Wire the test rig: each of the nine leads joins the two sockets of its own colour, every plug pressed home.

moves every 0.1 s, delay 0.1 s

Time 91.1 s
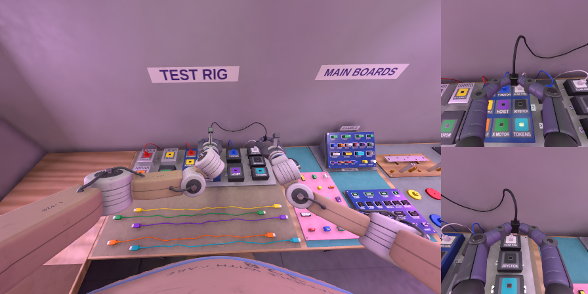C549 R552620365498533594600499502009t500488646i500514647e599599264 L492619363494547588600502506010t500513645i500487646e437585286 E500548

R499499499501500501500
L498499499500500500500
hold
hold
hold
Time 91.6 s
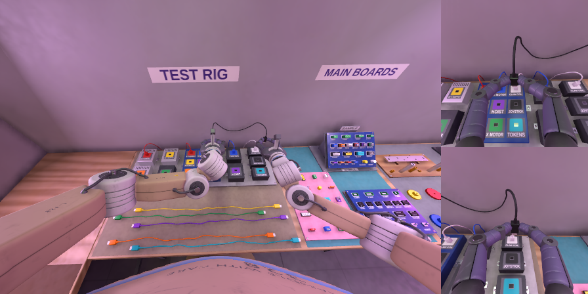C549 R552620365498532595600500502009t500488646i500514647e599599263 L493619362494546588600501506010t500513645i500487646e437585286 E500548

R498498498 L498498498
L497498498
hold
hold
R499498499
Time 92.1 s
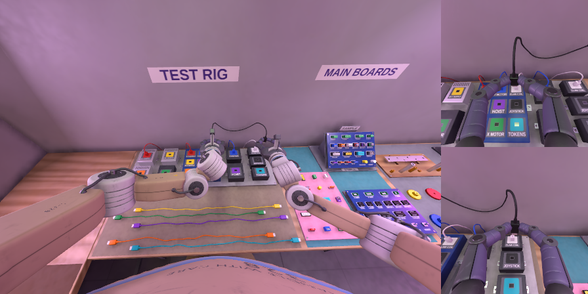C549 R552620365498532595600500502009t500488646i500514647e599599263 L492619362494546588600501506010t500513645i500487646e437585286 E500548

hold
R499500499e495505498 L499500498
R498505499e487518489 L499506498e501507500
R499512498e481530483 L499513498e501514500
R499519498t500521489i500467481e478535482 L499519499e502520499
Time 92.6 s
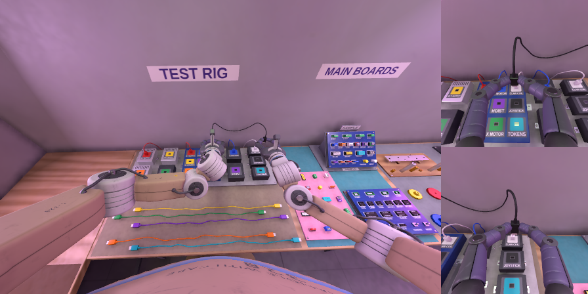C549 R552620365498532595600500502009t500488646i500514647e596600261 L492620362494546588600501506010t500513645i500487646e437585286 E500548

R499524499t500519491i500469483e477534483 L499524499e503524497
R499522499e480530487 L499522499e502523498
R499518499e484526492 L500518498500500500500e501520500
R499517499e486525493 L499518498e500520501
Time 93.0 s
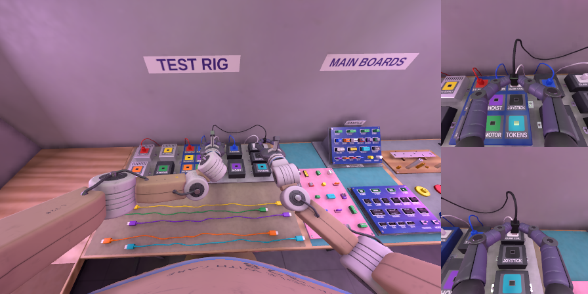C549 R552622365498532595600500502009t500488646i500514647e586608252 L492621362494546588600501506010t500513645i500487646e437586285 E500548

R500519498e485525493 L499519499e500521500
R500518498e486525494 L499518499e500521500
R499517499e485524495 L500517498e501521501
R499519499e482524494 L500518499e501521500
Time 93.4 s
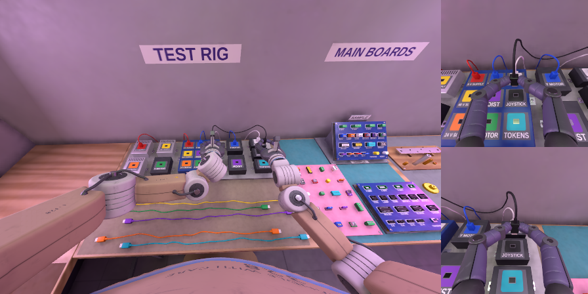C549 R552621364498532595600500502009t500488646i500514647e580610248 L492621362494546588600501506010t500513645i500487646e437586285 E500548

R499519499e480524493 L499518499e500521500
R500513499e480523495 L499514499e499519502
R500506499e480516496 L499506499e499512503
Re486507498
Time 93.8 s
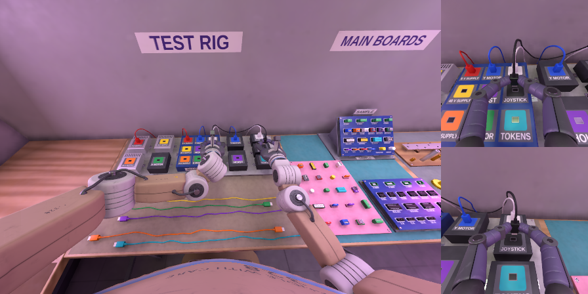C549 R552620364498532595600500502009t500488646i500514647e572611244 L492620361494546588600501506010t500513645i500487646e437585286 E500548

hold
hold
hold
R499500499 L500500498
R498502499500501500500 L500502498
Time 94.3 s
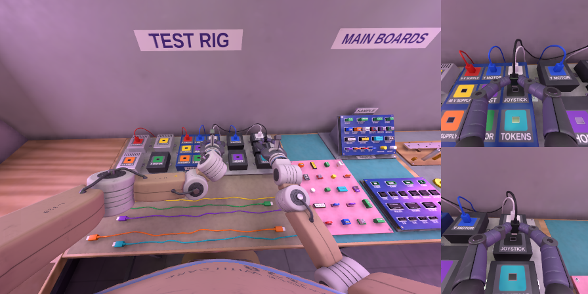C549 R552620364498532595600500502009t500488646i500514647e571611244 L492619361494546588600501506010t500513645i500487646e437585286 E500548

R498506499499501499500 L500505498501500500500
R498508499 L500508498
R499508500 L500509499
R500507499 L500508499
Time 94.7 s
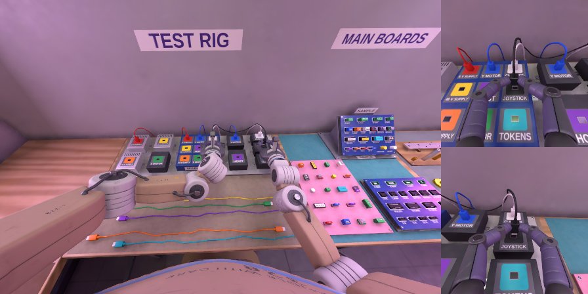C549 R551622364499533594600499501009t500488646i500514647e570611244 L492622361494546589600501506010t500513645i500487646e438586285 E500548

R500507499 L499507499
R500507499 L499506498
R499506499 L499506498
R499506499t500523488i500464478 L499505499t500478488i500533480
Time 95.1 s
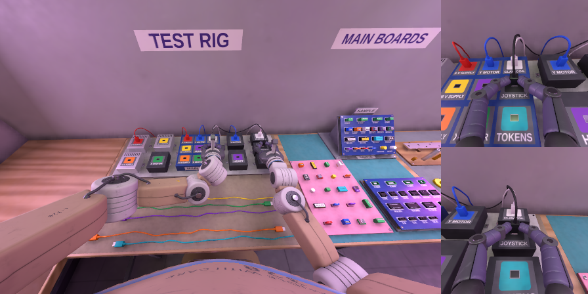C549 R551626364499532595600499501009t500488646i500514647e570611244 L493625361494545589600501506010t500513645i500486646e439588284 E500548

Rt500527485i500459473 Lt500474485i500538475
R500504500t500531481i500455467 Lt500471482i500543470
Rt500534478i500452462 Lt500468479i500547464
R500504500497500500500t500538472i500447452 L499503500498500500500t500464474i500551455
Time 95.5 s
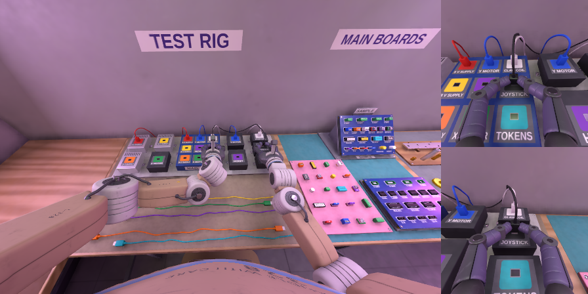C549 R551626365499532595600499501009t500488645i500514646e570611245 L493626362494545589600501506009t500512644i500486646e439588284 E500548

R500504502490500500500t500538473 L500503502491500500500
R500505503485500500500t500537473 L499503504485500500500
R500506501493500500500t500537474 L499504501494500500500i500552456
R500508497505500500500 L499506497506500501500
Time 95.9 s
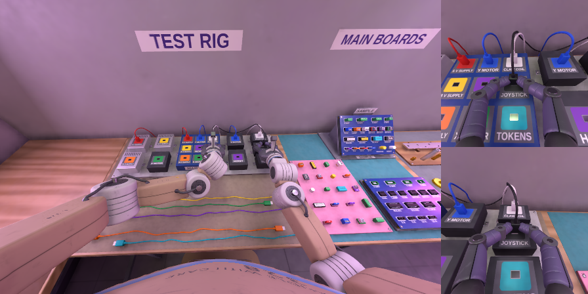C549 R551626366499543590600499501008t500489645i500514646e568611248 L493626363494556583600501507008t500511644i500486646e439589283 E500548

R501510495511500500500 L499508496512500501500
R501510496511500500500 L499508496511500501500e504497502
R500508499501500500500 L499506499501500501500
R500507501490500500500 L499504502491500500500
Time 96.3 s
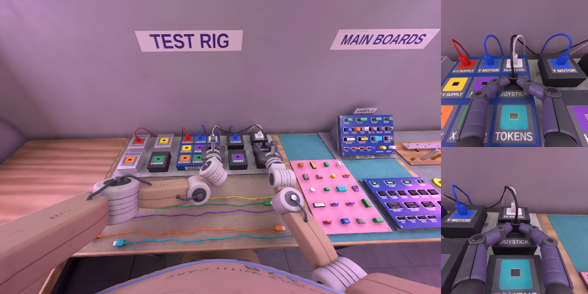C549 R551627365499529596600499501008t500489645i500514646e569611245 L493627362494543590600501507008t500511644i500486646e440588284 E500548

R500506503486500500500t500537473i500447454 L499503503487500500500
R500506503488500499500 L499504504489501500500
R500507501496500500500 L499505501497501500500
R500509498504500500500 L499506499505500501500
